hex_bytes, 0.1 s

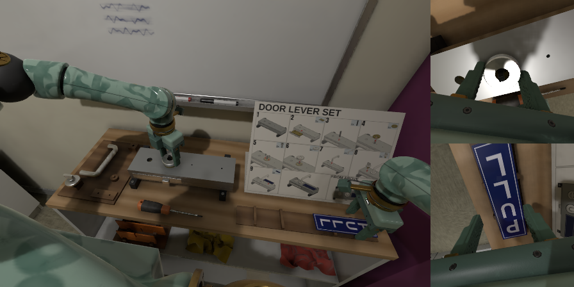R 391 527 242, 1 100 0, 15 0 99, 63. L -143 485 439, 0 100 0, 78 0 -63, 53. Base. Camera 584, 1 69 72, 100 -1 0

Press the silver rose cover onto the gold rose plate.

8008008008008008006DC7FC8018408008008009B9800800800
